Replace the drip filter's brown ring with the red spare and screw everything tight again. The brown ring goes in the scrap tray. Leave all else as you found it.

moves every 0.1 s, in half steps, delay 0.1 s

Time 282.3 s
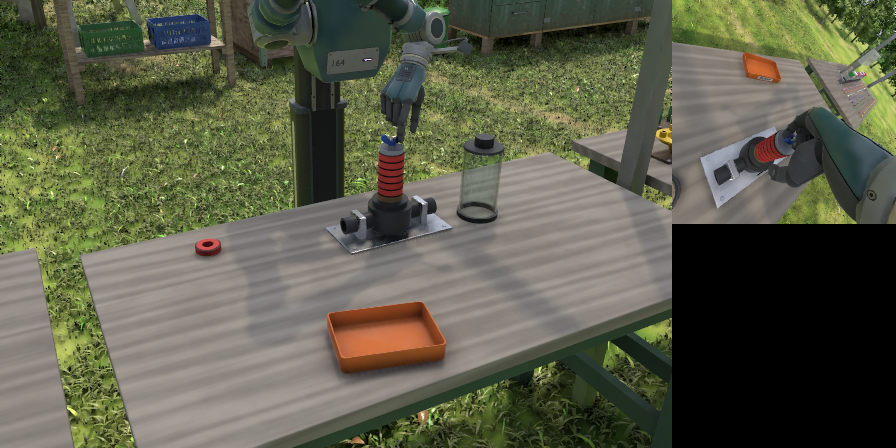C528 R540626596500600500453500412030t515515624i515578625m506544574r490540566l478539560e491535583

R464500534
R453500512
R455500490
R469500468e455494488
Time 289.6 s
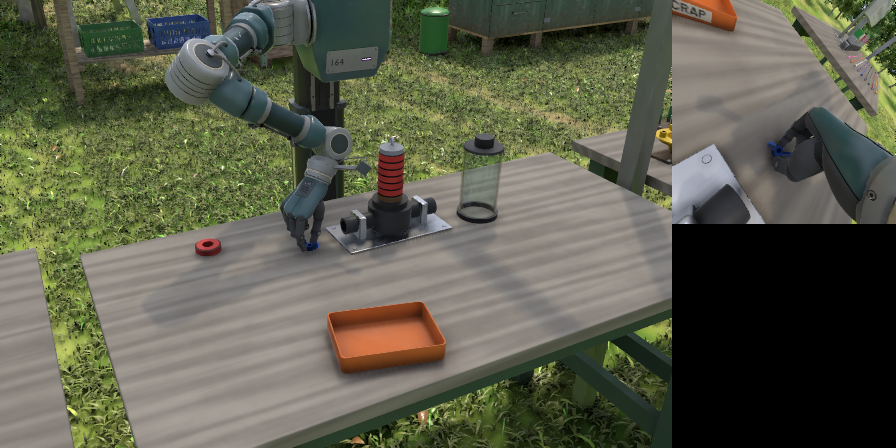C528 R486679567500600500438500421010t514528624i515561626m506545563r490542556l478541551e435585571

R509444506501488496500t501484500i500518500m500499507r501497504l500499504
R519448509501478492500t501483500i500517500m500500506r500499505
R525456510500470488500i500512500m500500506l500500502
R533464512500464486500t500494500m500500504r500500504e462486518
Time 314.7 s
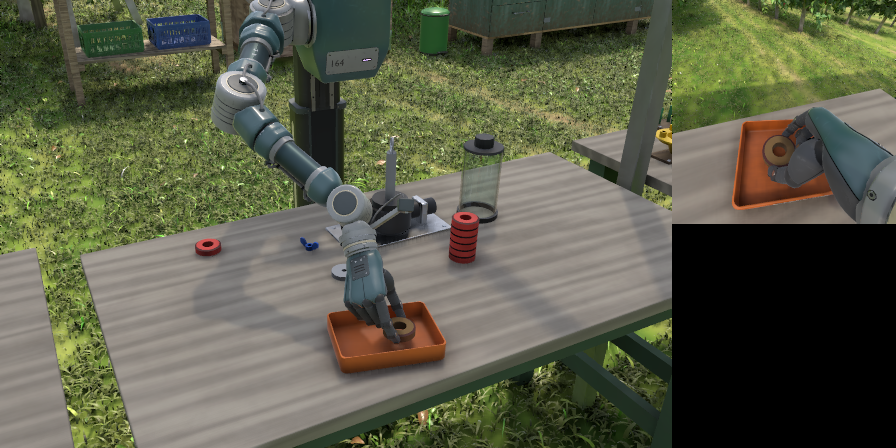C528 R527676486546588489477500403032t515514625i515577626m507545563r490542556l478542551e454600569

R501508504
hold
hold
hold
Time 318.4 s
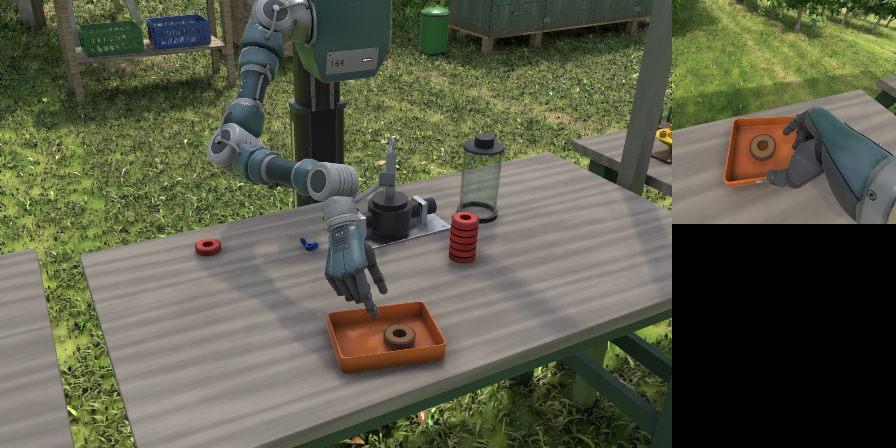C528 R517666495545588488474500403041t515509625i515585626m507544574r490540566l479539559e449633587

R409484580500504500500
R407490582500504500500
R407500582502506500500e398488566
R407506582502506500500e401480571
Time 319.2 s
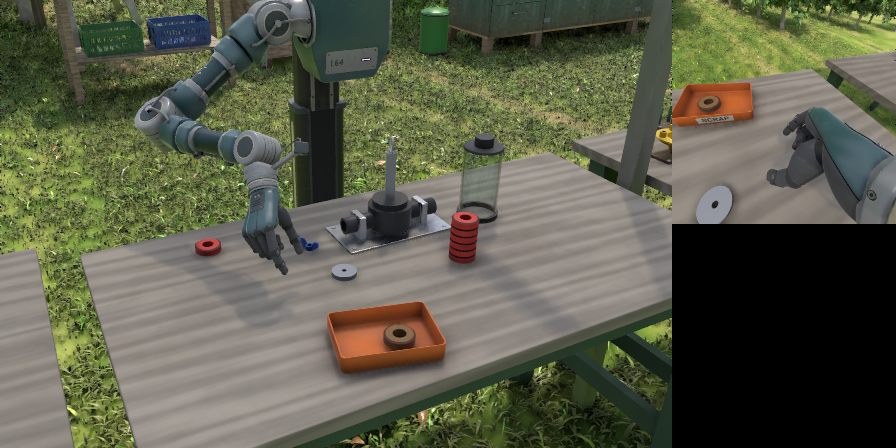C528 R476664528544588484466499406041t515509625i515585626m507544574r490540566l479539559e405627614

R426508567502504500500e431422561
R436506558e449438560
R437506558500502500500e466474582
R433508562500504500500e482510608
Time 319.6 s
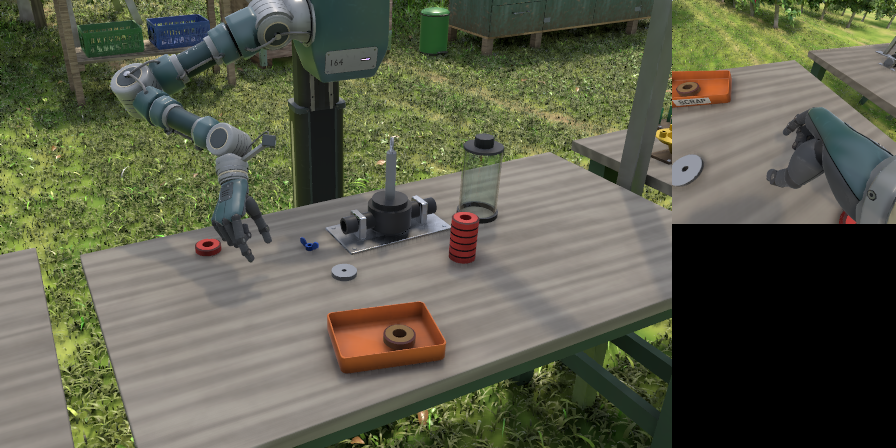C528 R460665541544588483464500407041t515509625i515585626m507544574r490540566l479539559e390612628

R424510566500506500500e491520624
R415508571500506500500e507526639
R410508574500506500500e525534650
R413508573500506500500e539534640
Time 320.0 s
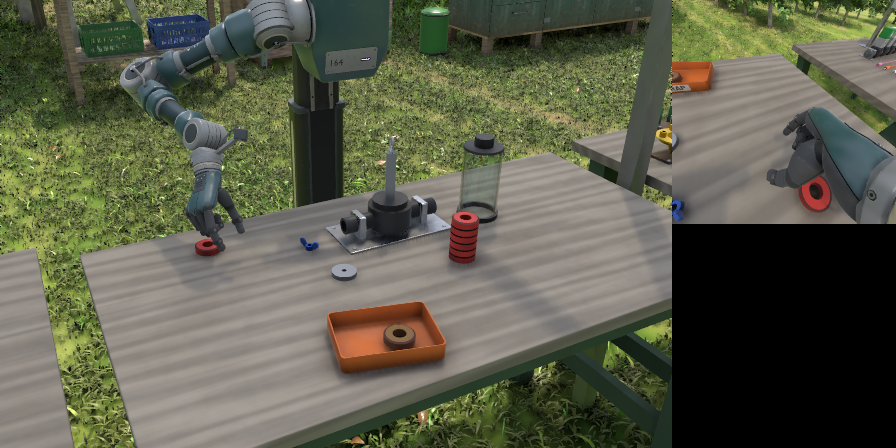C528 R443667555543588481460500408041t515509625i515585626m507544574r490540566l479539559e388615653

R424508564500504500500e542524614
R441506549500504502500e535514581
R458506534e526508553
R479504517e514504527
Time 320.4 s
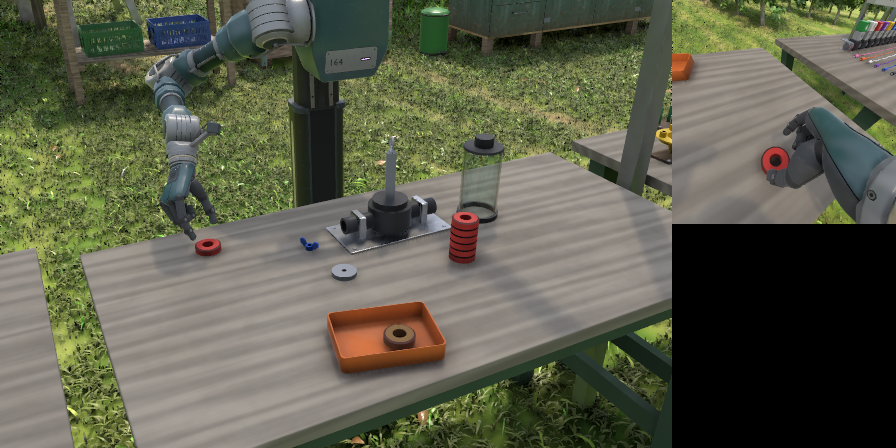C528 R428668568542588479457500410041t515509625i515585626m507544574r490540566l479539559e396620679

hold
hold
hold
hold
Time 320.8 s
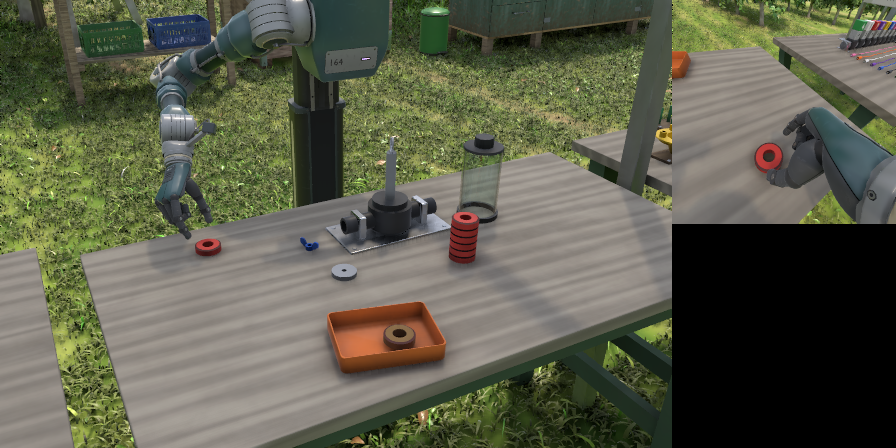C528 R426669569542588480457500410041t515509625i515585626m507544574r490540566l479539559e398621682

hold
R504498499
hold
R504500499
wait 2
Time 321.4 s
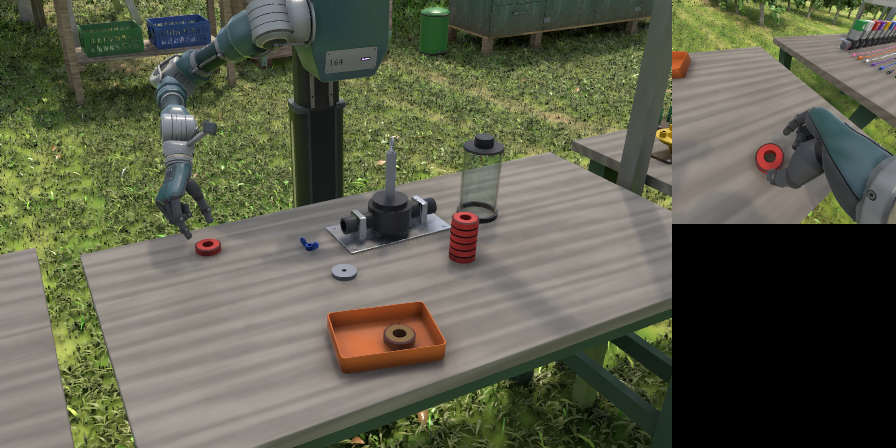C528 R426669569542588480457500410041t515509625i515585626m507544574r490540566l479539559e398621682

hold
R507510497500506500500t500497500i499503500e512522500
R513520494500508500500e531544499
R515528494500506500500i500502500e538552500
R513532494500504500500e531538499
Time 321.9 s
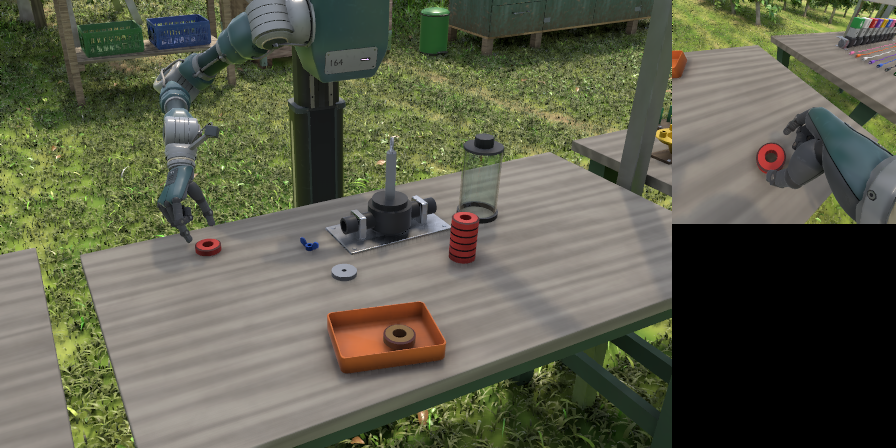C528 R427671569541588478454500411043t515507625i515587626m507544574r490540566l479539559e401626682

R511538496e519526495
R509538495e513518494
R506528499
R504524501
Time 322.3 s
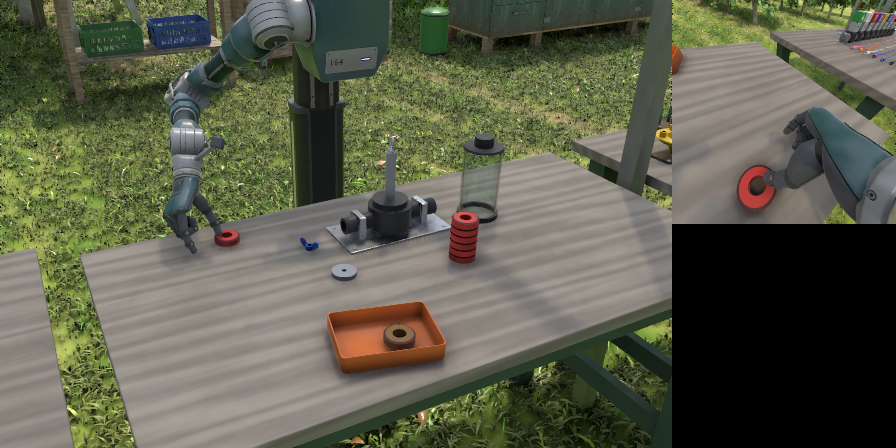C528 R429676567542588477452500412046t521504625i515587626m507544574r490540566l479539559e406632681

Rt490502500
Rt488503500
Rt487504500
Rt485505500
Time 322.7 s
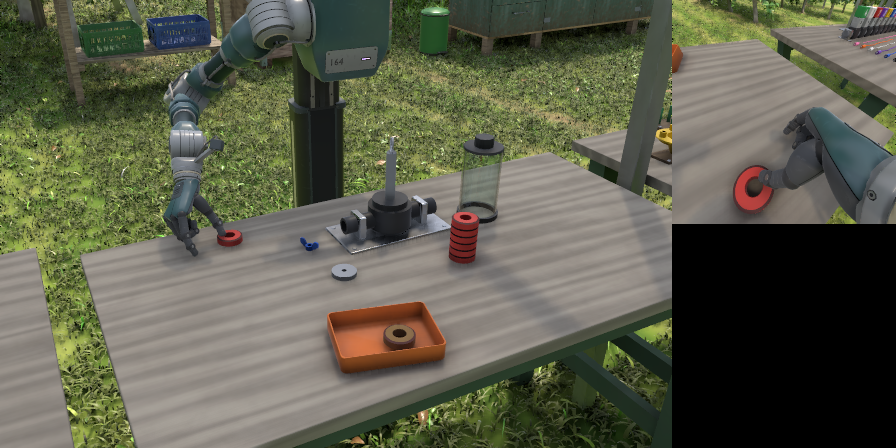C528 R430677567543588478453502412048t526503624i515587626m507544574r490540566l479539559e405632680

Rt483506500
Rt482506500
R500506502t480507500
R499486504t479508499
R499470504t479508499
R501468504497498504500t485506498
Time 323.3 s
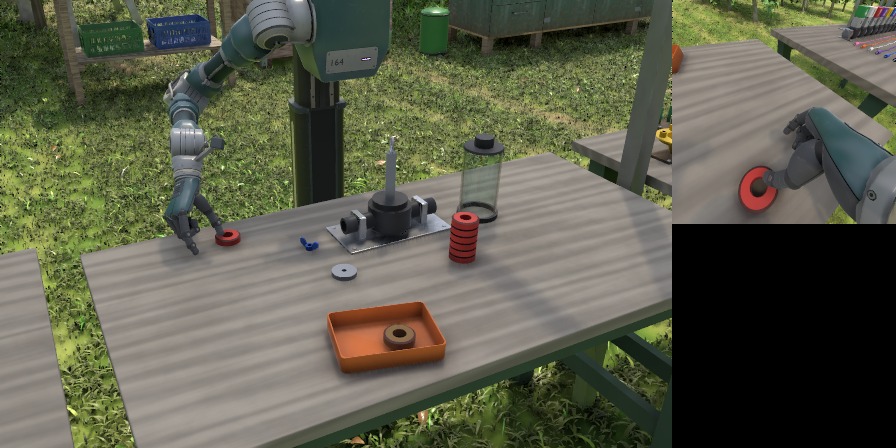C528 R430676567543588479452502412044t514506624i515587626m507544574r490540566l479539559e405632680

R509472508t503499501
R516484515498494502500t511495501
R522494524498492500500t513495501
R531500536500488500500e515498529
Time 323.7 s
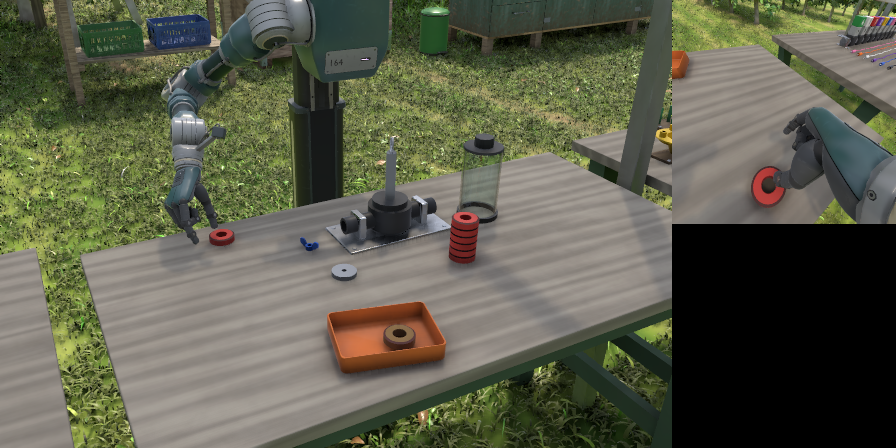C528 R431671569542588478454500411041t507509624i515587626m507544574r490540566l479539559e404630682

R534502538500486500500e525508533
R531506532500488500500e518502527
R525514522500492500500
R518526511
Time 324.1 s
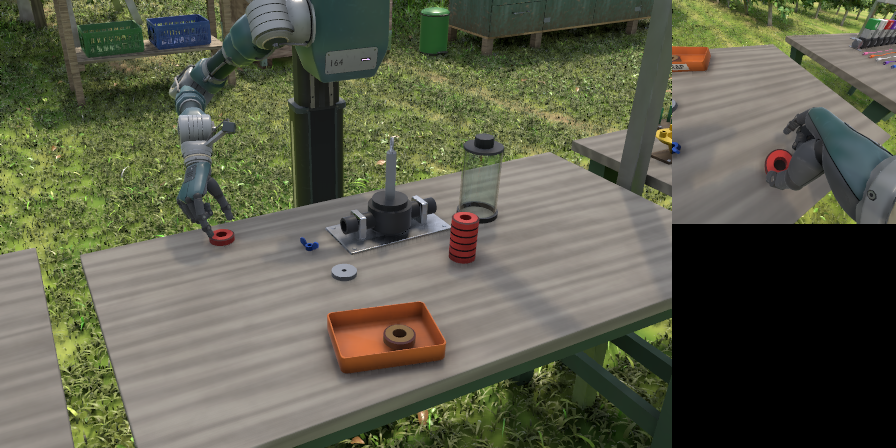C528 R437671576544588482462500408044t515506624i515587626m507544574r490540566l479539559e408630688

R514536502500498500500
R511538496500498500500
R509532497
hold
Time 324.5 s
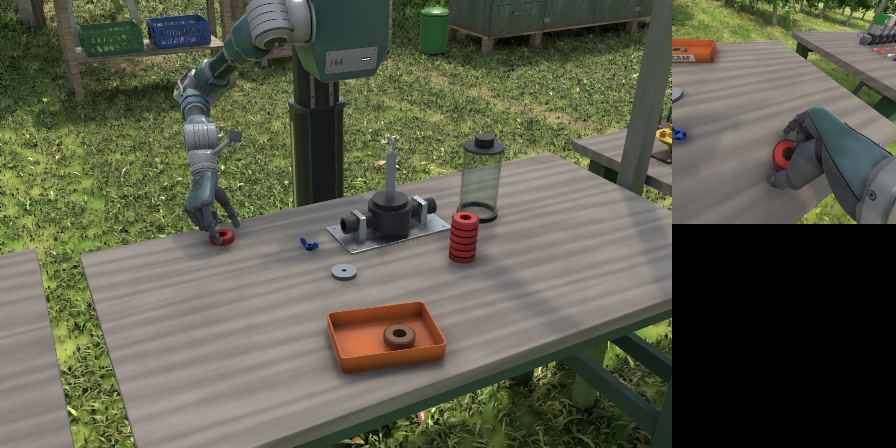C528 R440678578544588483464500407044t515506624i515587626m507544574r490540566l479539559e410632689

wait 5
R500500500
Rt500499501
hold
hold
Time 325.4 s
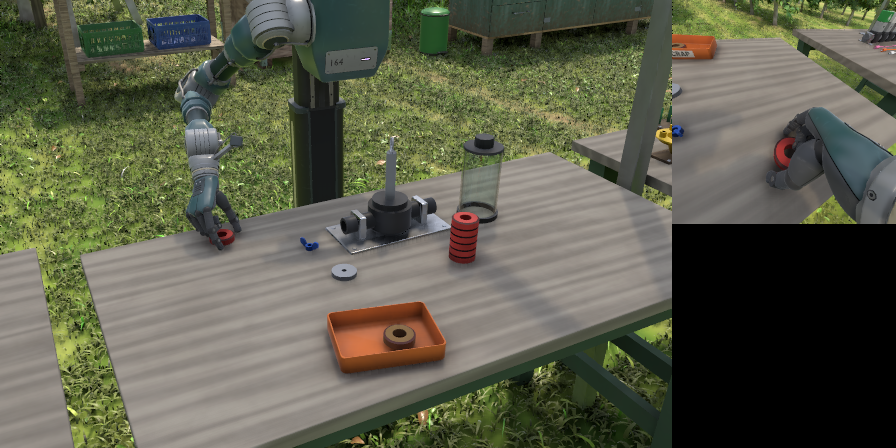C528 R440680578544588483464500407045t515506625i515587626m507544574r490540566l479539559e411632689

hold
R484500501t500501500i500496500
R467500505
R473500504
Rt500501500i500496500
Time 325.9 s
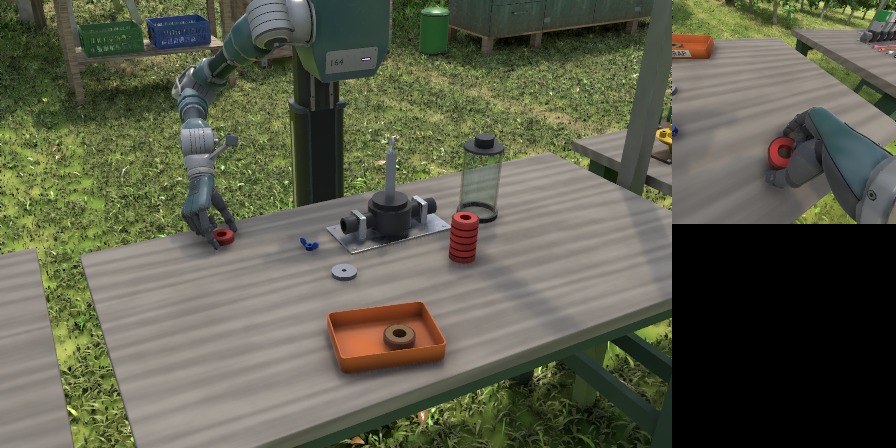C528 R437679578544588483464500407043t515506625i515585626m507544574r490540566l479539559e408629689

Ri500496500
Ri500496500
Ri500495500
Rt500501500i500495500
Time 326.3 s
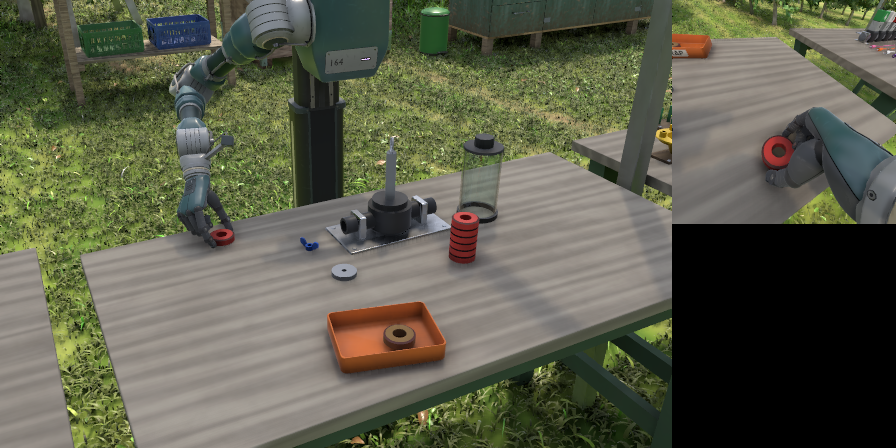C528 R435679578544588483464500407040t516507625i515580626m507544574r490540566l479539559e408628690

Rt500502499i500495499
Rt499502499i500494499
Rt499503500i500495500
Ri500497500
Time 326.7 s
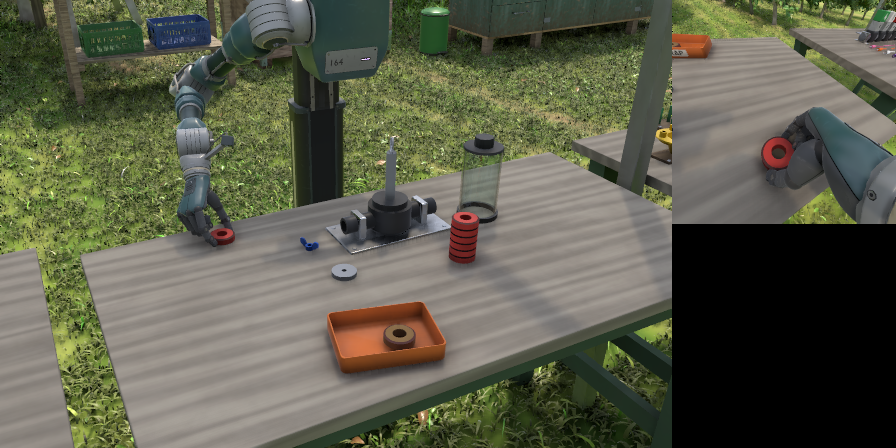C528 R435680578544588483464500407036t515507624i515574625m507544574r490540566l479539559e408628690

Rt501510500i501492499m500500498r500500498l500501498
R502496500t501516499i502486497m500500497r500500497l501500497
R502474500t501517499i502486497m500500497l501501497
R504452501t501518498i502483496m500500497r500500497l501501497
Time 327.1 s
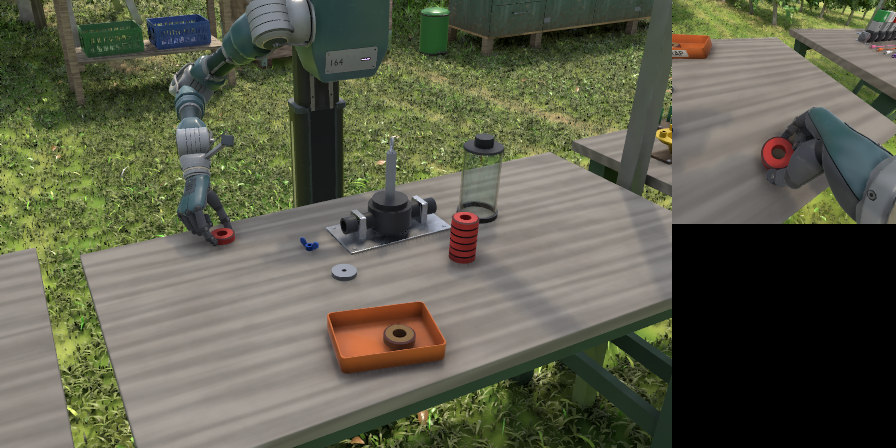C528 R435679578544588483464500407034t515509625i516573625m507544571r490540564l479539557e408628690

R514448498500496500500m500500497r500500497
R529454495500490500500m500500497l500500498
R550464492500484500500m500500497r500500497l500500498
R569468489500478502500
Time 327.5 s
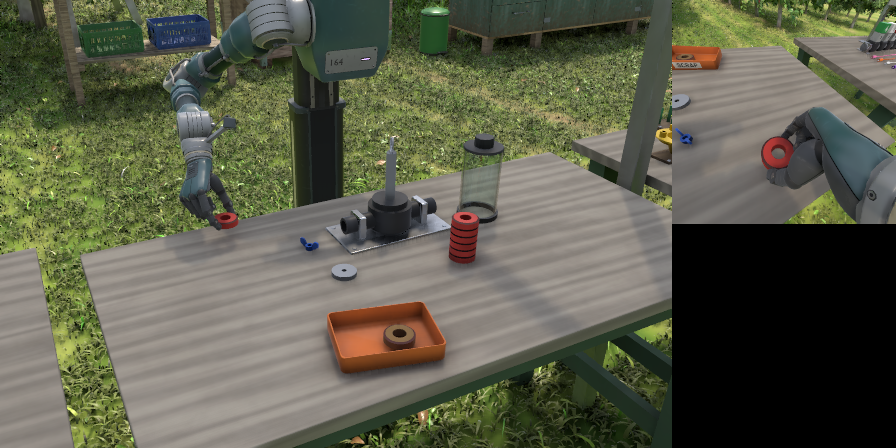C528 R439668578545588485469500405034t515510624i516573625m507544568r490540560l479540554e405625688

R586468486500472500500m500500497r500501497l500501498e478510439
R598464482500468500500
R605462481500466500500
R607462481500466500500m500501498r499501498l500501499
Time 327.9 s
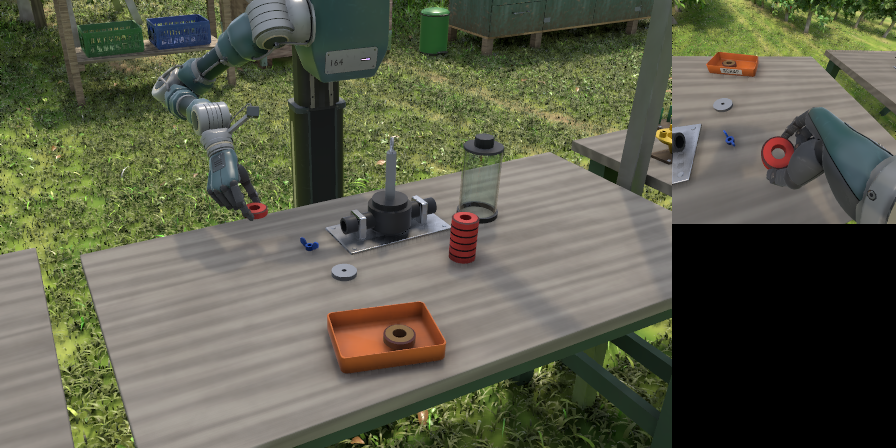C528 R458661575547588495489500401034t515510624i516573625m507544565r490541557l479541552e400627676

R606462483500466500500
R606462483500466500500
R606462483500464500500e498494366
R604462483500466500500e512494366
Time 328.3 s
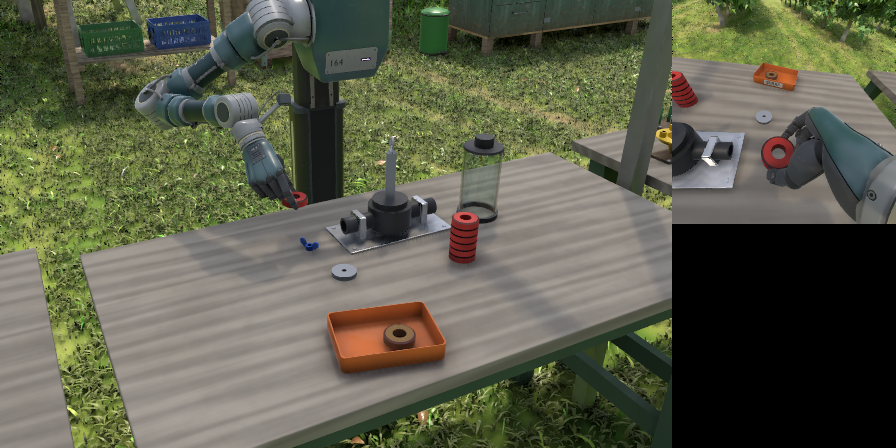C528 R480654571546588507514500401034t515510624i516573625m507545563r490542556l478542551e395628651

R604460485500466500500e530500369
R604458487500466500500e549510378
R600448495500468500500e563518389
R596438506500470498500e571518400
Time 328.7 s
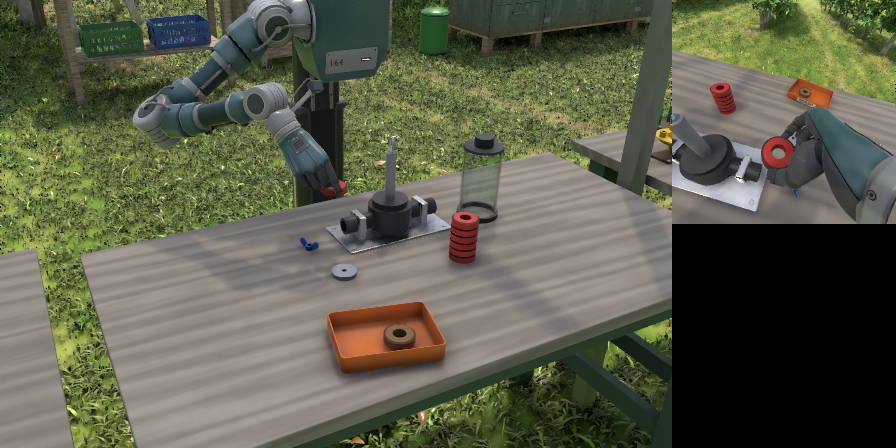C528 R502645568543589518538500408034t515510624i516573625m507545563r490542556l478542551e401629623

R588428521500472498500e574512409
R581422528500474500500e577504414
R574422531498476500500e580498420
R568430528498478498500
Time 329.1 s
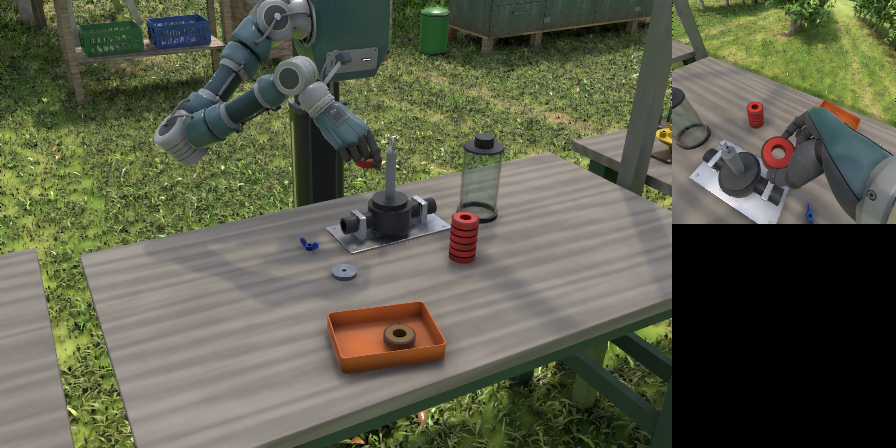C528 R518632571539588526554501416034t515510624i516573625m507545563r490542556l478542551e418631603

R555444523500484498500
R539458519500488500500t502517498r500501500
R520476512
hold
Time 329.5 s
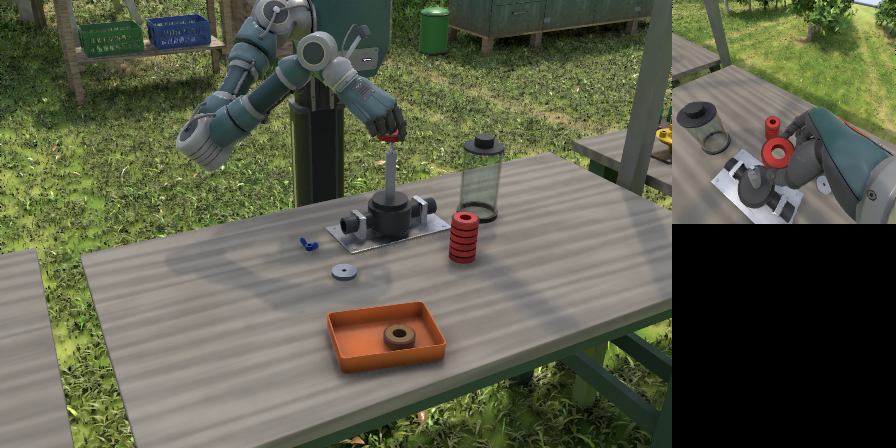C528 R530620576535589530565500424034t516510624i516573625m507545563r490542556l478542551e432629590

hold
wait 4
R501500504
hold
hold
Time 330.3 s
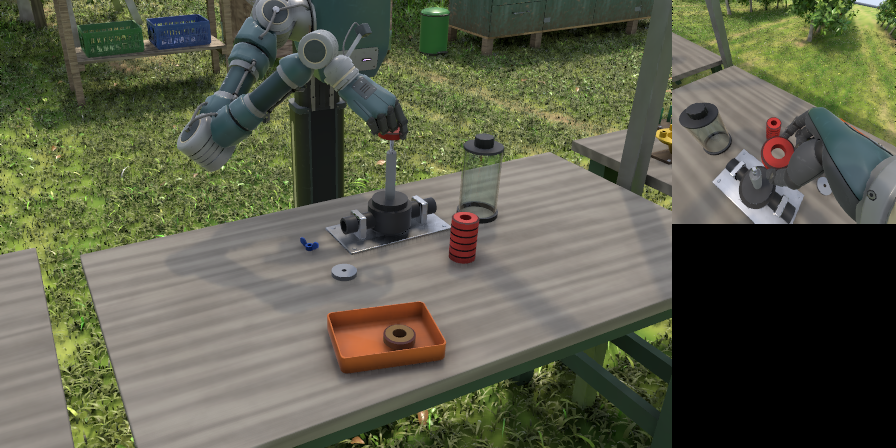C528 R530619576536588530565500424034t516510624i516573625m507545563r490543556l478542551e433629589

hold
R504500527
R506500550
R508504552
R506510539
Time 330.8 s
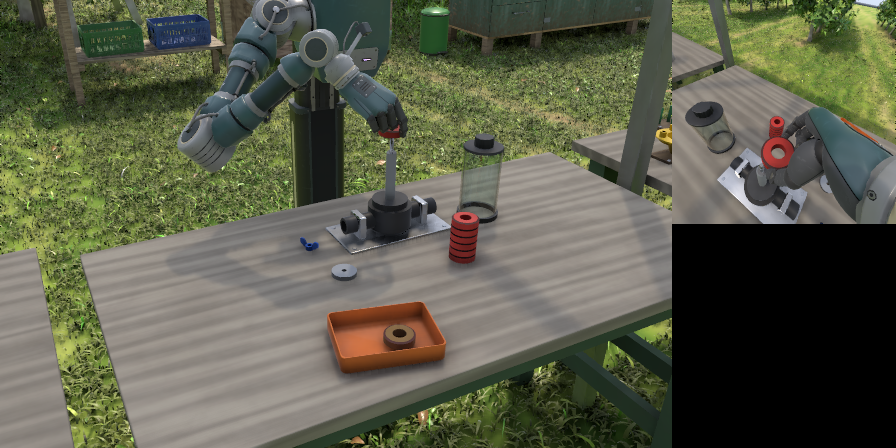C528 R531619581536588530565500424034t516510624i516573625m507545563r490543556l478542551e433629590

R502522525
R502532512e488520524
R501544506502498500500e483524532
R502550502e478522535
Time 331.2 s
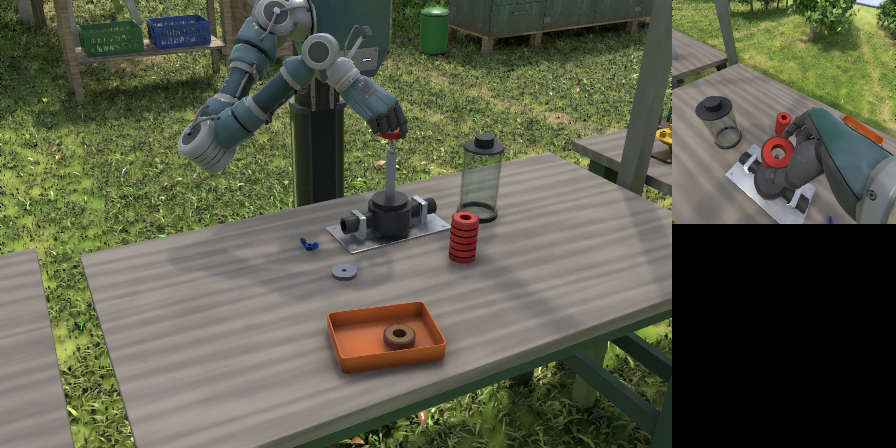C528 R531624587536588530565500424034t516510624i516573625m507545563r490543556l478542551e432632593

R500546502500500500500
R502538502
R502548502
R502566500
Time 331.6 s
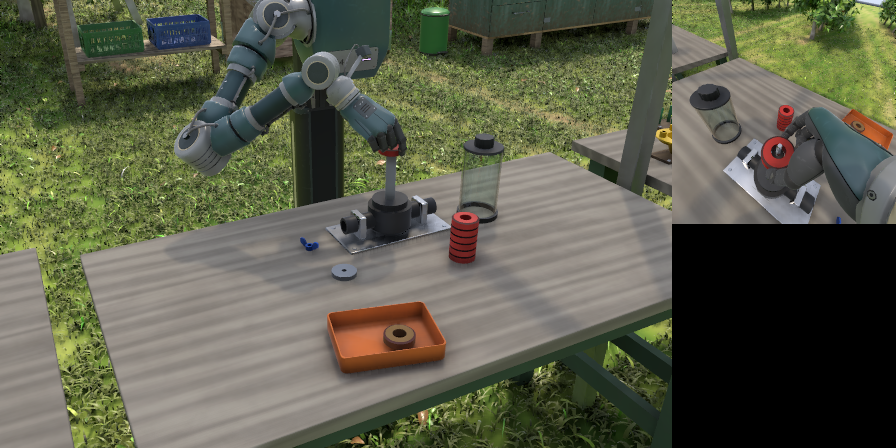C528 R531633587536588531565500424034t517510624i516573625m507545563r490543556l478542551e429636599

R500576502
R500576502e478520545
R502572502e483518542
R502564500e486514534
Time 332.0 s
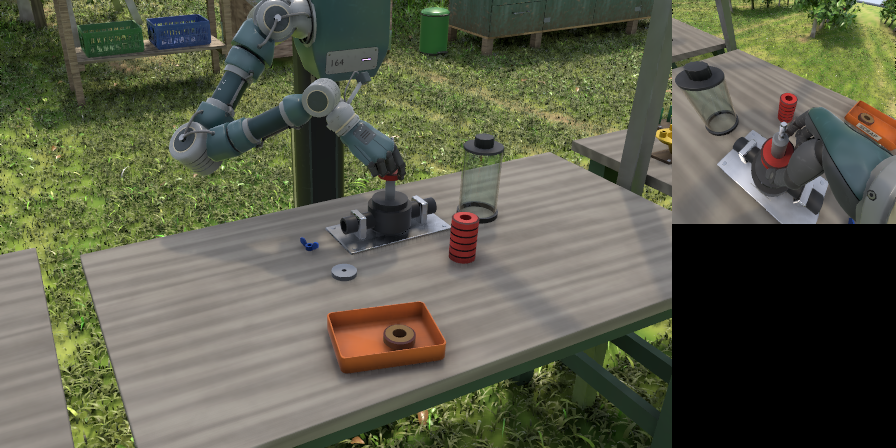C528 R531648587536588531565500424034t517510624i516573625m507545563r490543556l478542551e424640607

R500546500
R500528502
R500512502
R502504502t499517499
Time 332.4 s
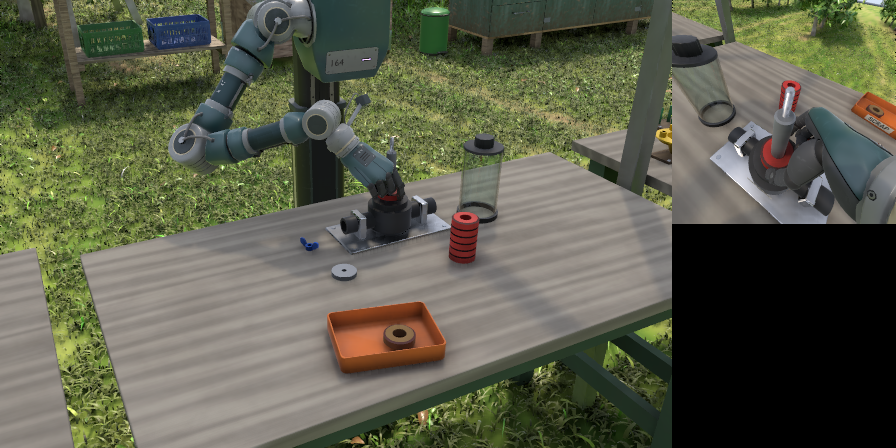C528 R531659587536588531565500424034t517509624i516573625m507545563r490543556l478542551e422642613

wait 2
Rt500513499i501488498
Rt500504500i500496500
Rt500499500i500501500
Rt500499500i500501500
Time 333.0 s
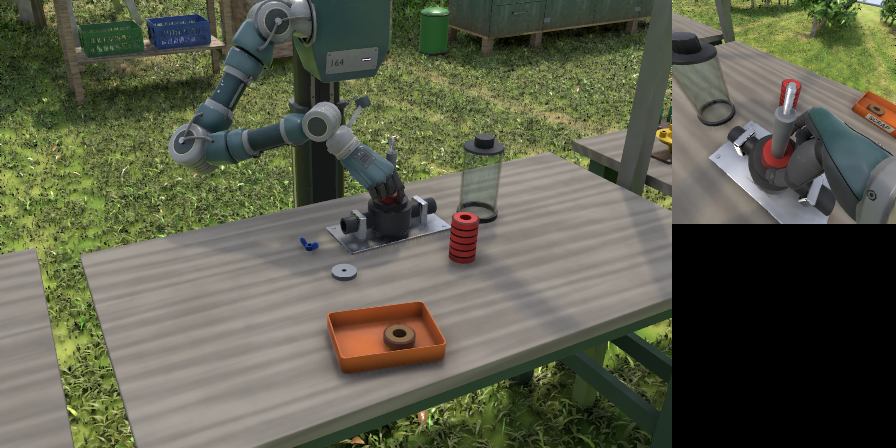C528 R531659587536588531565500424037t517508625i515575626m507545563r490543556l478542551e422642613

Rt500498500i500502500
Rt500498500i500502500
Rt500495500i500507500m500500502r500499501l500499501
R498498500t499494500i500513500m500499505r500499504l500500503
R482492485t499498500i500511500m500500506l501498505
R465484468t499502500i500506500m500500506r500499507l500499503
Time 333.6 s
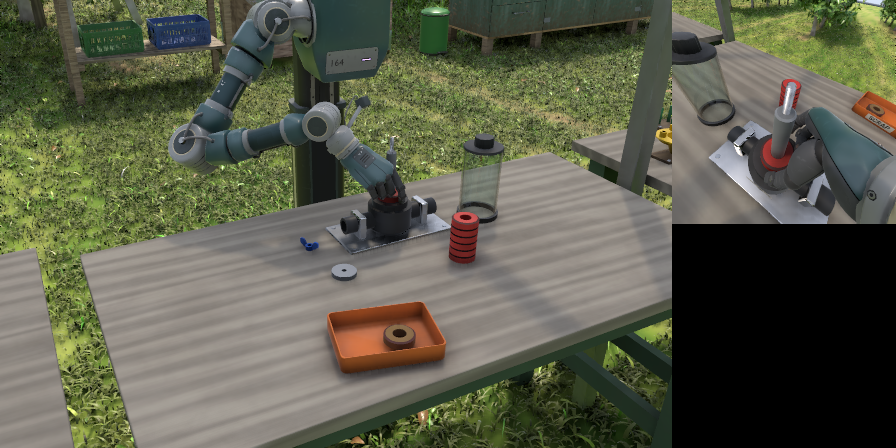C528 R531659587536588531565500424045t516503625i515582626m507545565r490542558l478541552e422642613

R465480458500502498500m500500506l501497504
R479480454503504496500m500499505r500499505
R506484450505508495500r500500502l501499503
R533488449506512491500r500500501
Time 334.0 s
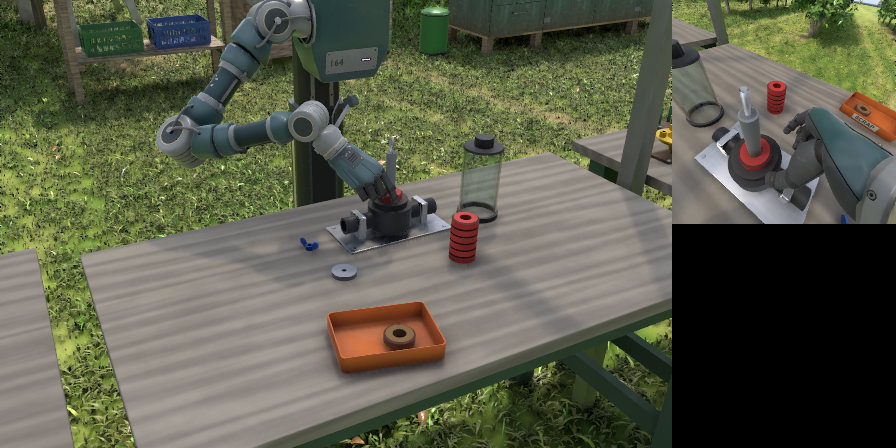C528 R525656578537587531564500423046t515505625i515588626m507544573r490540565l479538558e416636610

R557496441508516487500r500500501e560530482
R568510430509518485500e574536484
R569538428509518485500e572538492
R564564436509516485500e566536503
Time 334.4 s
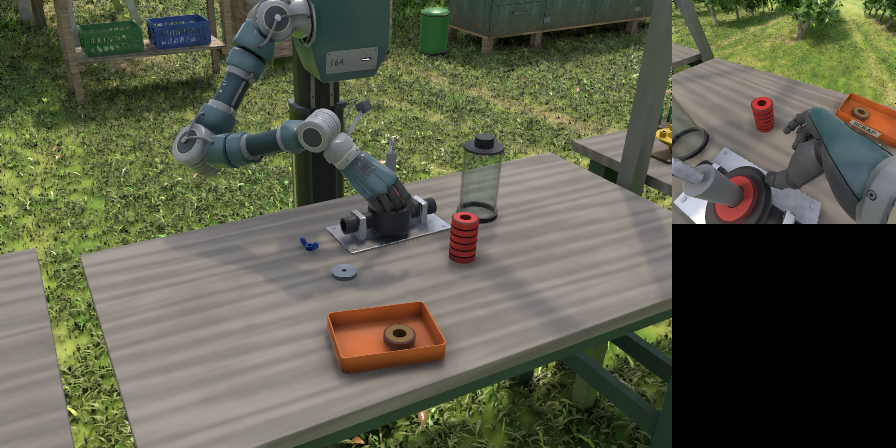C528 R535655565548582532556500417045t515505625i515588626m507543574r490540566l479539559e428641606

R554574446506514487500
R544570455504514488500
R534556465503510492500
R524540476503508494500
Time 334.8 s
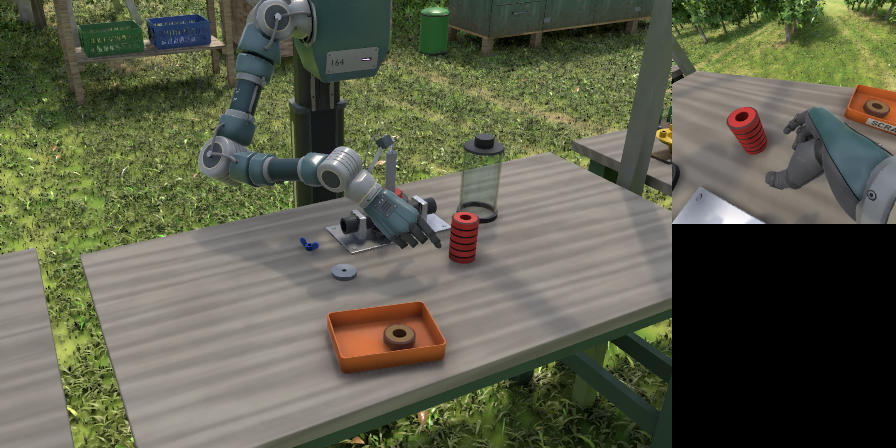C528 R547669552558575531547500412045t515505625i515588626m507543574r490540566l479539559e441647606

R512520488
hold
R500500502
hold
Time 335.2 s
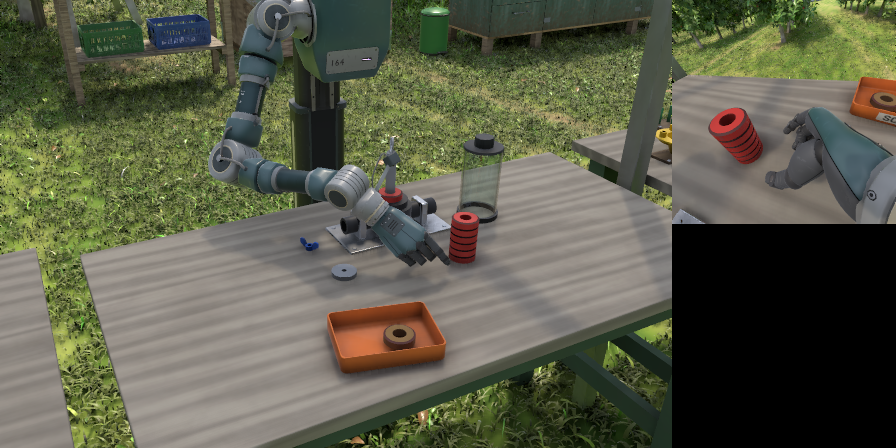C528 R551675549561573531544500410045t515505625i515588626m507543574r490540566l479539559e445649606

hold
hold
R522510512
R541522521
R555524525
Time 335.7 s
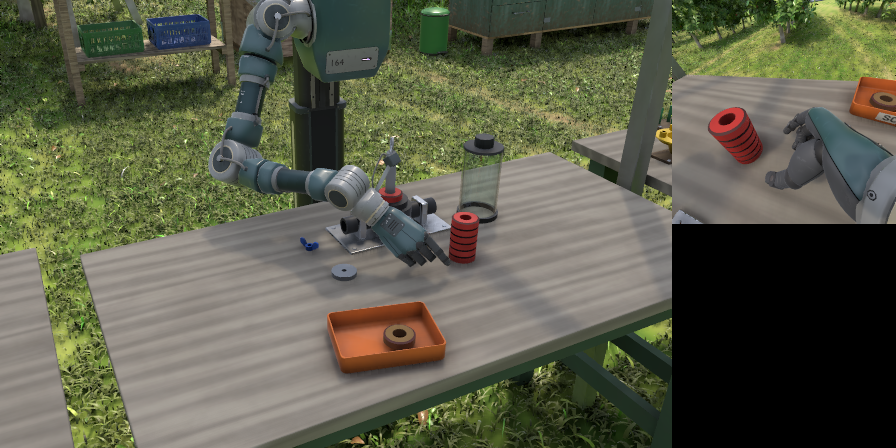C528 R552675549561573530544500410045t515505625i515588626m507543574r490540566l479539559e446649606

R555520525e544518514
R547512524
R535508522
R520502512
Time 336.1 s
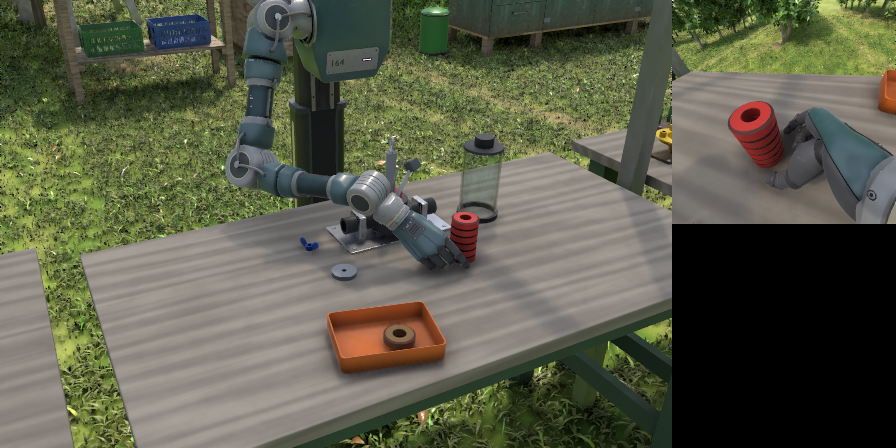C528 R563680554561573531544500410045t515505625i515588626m507543574r490540566l479539559e455653609

hold
R502500502t499501500
hold
Rt499502500i500498500
R500498502t499504500i499496500
R500496502
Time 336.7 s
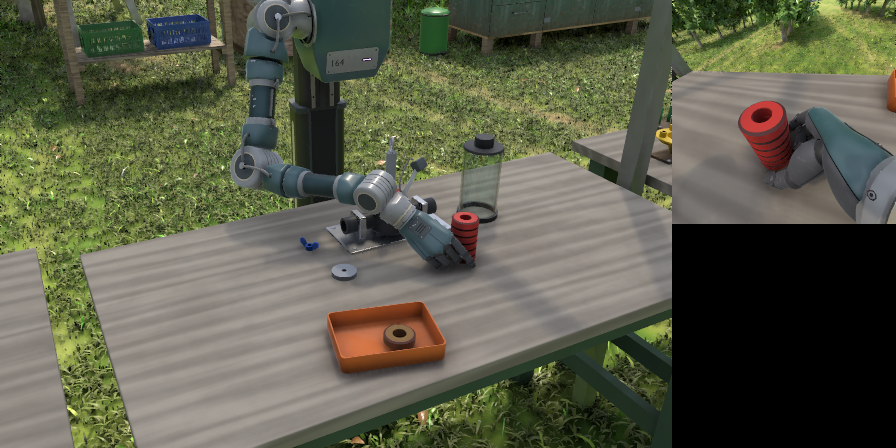C528 R565680556561573530544500410045t516505625i515588626m507543574r490540566l479539559e456653609

Ri500496500
Rt500503500i500496500
Rt500503500i500496500
Rt500503500i500495500
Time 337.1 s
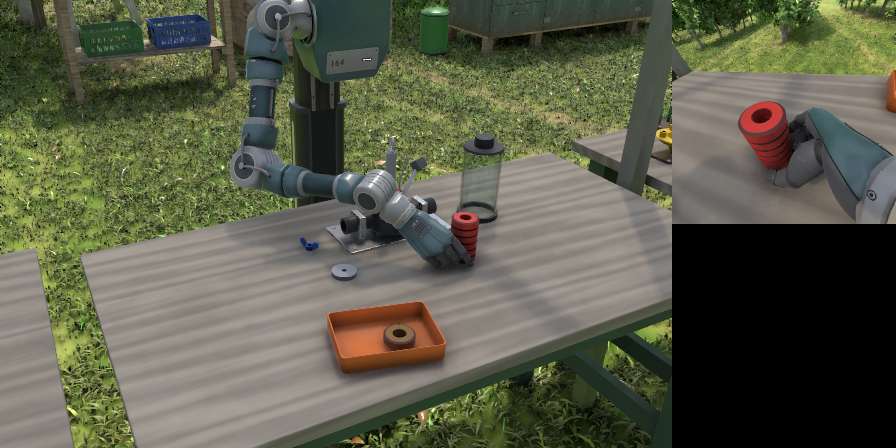C528 R565680556561573530544500410039t515509625i515582626m507543574r490540566l479539559e456653609

Rt500503500i500495500
Rt500503500i500495500
Rt500499500i500494500
Rt500503500
